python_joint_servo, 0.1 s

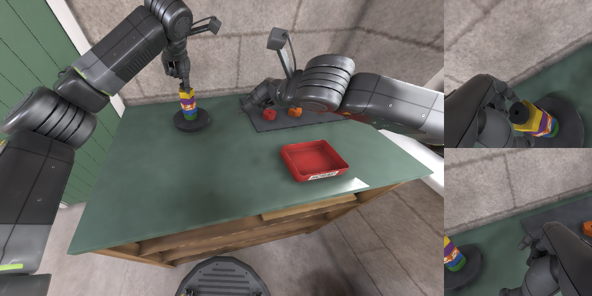R joints 107 43 -81 117 -124 67 -62, 557 -53 159, 26 66 -70, 93 -37 0, 44, tips 15 6 124, 15 87 125, 6 44 74, -10 40 66, -21 39 60. L joints 105 21 -67 72 51 -101 62, 660 146 164, 0 0 -100, -93 -38 0, 33, tips 15 -15 124, 16 -82 125, 6 -43 74, -10 -40 66, -21 -40 59. Torso joints 183. Base. Head 2 39. Camera 161 2 402, 66 3 -75, 3 -100 -1
right.servo_j([1.873, 0.758, -1.420, 2.038, -2.169, 1.166, -1.081])
right.gripper.move(0.044)
right.move_thumb(0.015, 0.006, 0.124)
right.move_index(0.015, 0.087, 0.125)
right.move_middle(0.006, 0.044, 0.074)
right.move_ring(-0.010, 0.040, 0.066)
right.move_little(-0.021, 0.039, 0.060)
left.servo_j([1.828, 0.365, -1.166, 1.255, 0.889, -1.757, 1.080])
left.gripper.move(0.033)
left.move_thumb(0.015, -0.015, 0.124)
left.move_index(0.016, -0.082, 0.125)
left.move_middle(0.006, -0.043, 0.074)
left.move_ring(-0.010, -0.040, 0.066)
left.move_little(-0.021, -0.040, 0.059)
torso.move(0.183)
base.move(0.000, 0.000, 0.000)
head.move(0.033, 0.680)

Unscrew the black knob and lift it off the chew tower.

right.gripper.move(0.045)
right.move_index(0.015, 0.088, 0.125)
right.move_little(-0.021, 0.039, 0.059)
left.servo_j([1.826, 0.370, -1.165, 1.264, 0.888, -1.760, 1.082])
left.gripper.move(0.032)
left.move_index(0.015, -0.079, 0.125)
left.move_ring(-0.010, -0.040, 0.065)
left.move_little(-0.022, -0.040, 0.059)
base.move(0.000, 0.000, 0.001)
